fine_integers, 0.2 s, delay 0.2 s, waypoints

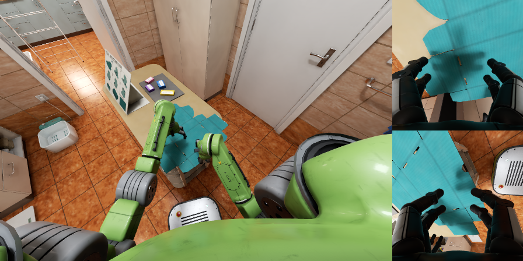R 375 -116 943, 33 5 -94, -94 7 -33, 49, tips 18 -33 147, 18 33 147, -18 33 147, -18 -33 147. L 497 19 935, 0 -1 -100, 15 -99 1, 110, tips 18 63 147, 18 -63 147, -18 -63 147, -18 63 147. Base. Head -14 57. Camera 99 -18 1602, 53 -13 -84, -24 -97 0
37476,-11612,94328,-19442,20748,-2776,4937,1842,-3275,14660,1843,3262,14657,-1842,3269,14657,-1842,-3265,14655,49657,1934,93529,31250,2288,28,10999,1842,6290,14676,1842,-6309,14703,-1842,-6255,14656,-1842,6309,14703,0,0,0,-2447,9933

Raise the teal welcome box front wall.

37459,-11590,94340,-19441,20747,-2769,4926,1842,-3255,14675,1842,3292,14662,-1842,3299,14662,-1842,-3300,14660,49666,1947,93484,31276,2171,68,11060,1842,6335,14667,1842,-6342,14696,-1842,-6224,14717,-1842,6344,14696,366,-5370,731,-2444,9932
